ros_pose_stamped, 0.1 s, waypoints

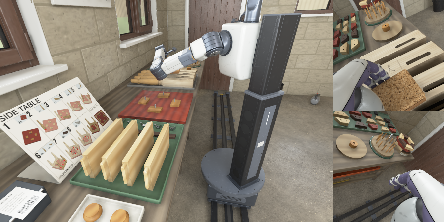R 541 -338 1063, 0 0 -100, 100 0 0, 96, tips 15 -12 123, 21 106 124, 4 106 125, -13 107 122, -28 104 102. L 625 174 877, -17 -23 -96, -79 61 -1, 56, tips 16 -10 124, 21 -81 125, 4 -80 125, -12 -78 122, -28 -76 109. Base. Camera -704 811 1284, 81 -34 -47, -41 -91 -3
right_pose: {position: {x: 0.5406, y: -0.3381, z: 1.0627}, orientation: {x: 0.707, y: 0.707, z: -0.001, w: 0.000}}
right_gripper: {position: 0.0960}
right_thumb: {thumb_x: 0.0149, thumb_y: -0.0120, thumb_z: 0.1231}
right_index: {index_x: 0.0211, index_y: 0.1056, index_z: 0.1242}
right_middle: {middle_x: 0.0039, middle_y: 0.1063, middle_z: 0.1253}
right_ring: {ring_x: -0.0125, ring_y: 0.1067, ring_z: 0.1216}
right_little: {little_x: -0.0281, little_y: 0.1044, little_z: 0.1022}
left_pose: {position: {x: 0.6247, y: 0.1743, z: 0.8767}, orientation: {x: 0.434, y: -0.889, z: 0.068, w: 0.130}}
left_gripper: {position: 0.0558}
left_thumb: {thumb_x: 0.0159, thumb_y: -0.0099, thumb_z: 0.1245}
left_index: {index_x: 0.0210, index_y: -0.0813, index_z: 0.1254}
left_middle: {middle_x: 0.0039, middle_y: -0.0801, middle_z: 0.1255}
left_ring: {ring_x: -0.0123, ring_y: -0.0783, ring_z: 0.1215}
left_little: {little_x: -0.0277, little_y: -0.0764, little_z: 0.1090}
base: {forward: 0.0000, left: 0.0000, turn_left: 0.000}

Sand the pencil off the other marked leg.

right_pose: {position: {x: 0.5404, y: -0.3385, z: 1.0621}, orientation: {x: 0.707, y: 0.707, z: 0.000, w: 0.000}}
left_pose: {position: {x: 0.6934, y: 0.1217, z: 0.8770}, orientation: {x: 0.446, y: -0.885, z: 0.059, w: 0.119}}
left_gripper: {position: 0.0407}
left_thumb: {thumb_x: 0.0155, thumb_y: -0.0539, thumb_z: 0.1125}
left_index: {index_x: 0.0205, index_y: -0.0579, index_z: 0.1213}
left_middle: {middle_x: 0.0043, middle_y: -0.0679, middle_z: 0.1231}
left_ring: {ring_x: -0.0121, ring_y: -0.0720, ring_z: 0.1205}
left_little: {little_x: -0.0274, little_y: -0.0745, little_z: 0.1090}
base: {forward: -0.0001, left: 0.0001, turn_left: 0.000}
